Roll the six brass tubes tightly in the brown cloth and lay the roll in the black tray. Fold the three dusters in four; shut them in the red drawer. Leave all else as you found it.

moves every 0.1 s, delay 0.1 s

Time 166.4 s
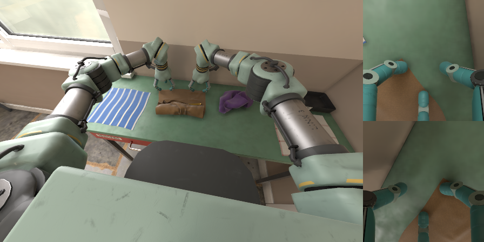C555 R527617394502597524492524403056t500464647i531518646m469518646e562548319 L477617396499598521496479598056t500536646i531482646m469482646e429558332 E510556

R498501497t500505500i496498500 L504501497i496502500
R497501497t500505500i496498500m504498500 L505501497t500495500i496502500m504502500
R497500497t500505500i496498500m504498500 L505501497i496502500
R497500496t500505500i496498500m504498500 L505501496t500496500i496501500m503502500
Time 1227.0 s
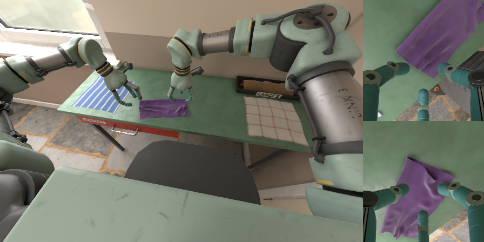C557 R498605356498600509498509400050t500467646i529517647m471516647e559526316 L441607355544589491588455486049t500533647i528483647m472484647e376548303 E510556

R471514510495500502500 L495505505497510485500
R472515510495500502500 L495506506497510486500
R474517510496500502500 L497508506498509486500
R479520508497500501500 L499513505498508488500
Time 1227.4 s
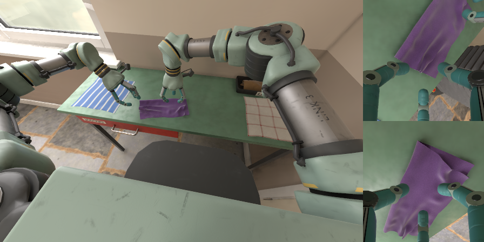C557 R488610360496600503498503400050t500467646i529517647m471516647e548533317 L440608357556581483578441479050t500533647i528483647m472484647e377552303 E510556

R483523506 L501519504499506490500
R489523504 L503522502499504494500
R493520502 L505522500
R497513500 L504515499
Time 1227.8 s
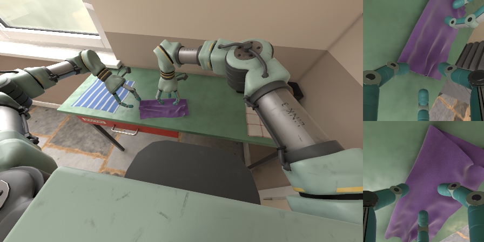C557 R483617362495600501498501400050t500467646i529517647m471516647e539541317 L440614358563574477570433475050t500533647i528483647m472484647e379556306 E510556

hold
R501501498500500501500
R501499498
L501499499
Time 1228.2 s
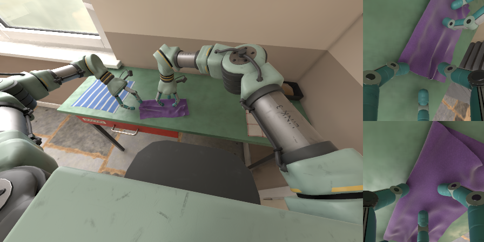C557 R482620362495600501498501400050t500467646i529517647m471516647e537544317 L441617358563574477570433475050t500533647i528483647m472484647e380558307 E510556

hold
R503495498t500508501i492496500m508496500 L501498499500499501500t500494500i496503500m505503500
R506488497t500511501i489494500m511494500 L501496498500496501500
R513478495t500511500 L502494498500493502500t500494500i495503500
R520469493500501501500t500508497i489494496m510494496 L502491498501489503500t500498499i499501499m501501499
